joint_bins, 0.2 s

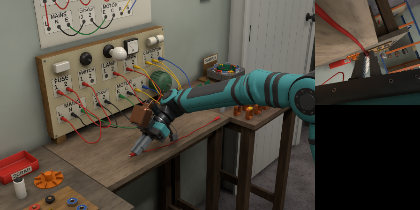R joints 27 16 98 61 81 -104, 789 -156 47, 35 79 -50, -87 47 13, 10. Base. Camera 294 852 723, 34 -84 -41, -93 -37 -3

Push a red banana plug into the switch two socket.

132 129 131 155 139 153 0 128 128 128
